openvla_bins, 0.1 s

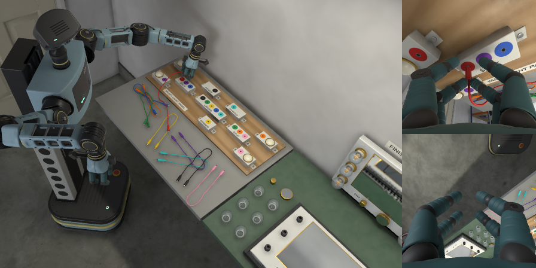R -332 143 1270, -7 61 79, 8 -78 61, 20, tips 19 -18 131, 19 18 131, -19 18 131, -19 -18 131. L -84 -325 2060, -35 60 72, 9 79 -61, 28, tips 19 22 131, 19 -22 131, -19 -9 127, -19 8 127. Base. Camera 1500, 7 -61 -79

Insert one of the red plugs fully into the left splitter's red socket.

128 128 128 128 128 128 46 128 128 128 128 128 128 128 128 128 128 128 128 128 130 129 128 128 128 63 128 128 128 128 128 128 128 128 128 128 128 128 128 128 128
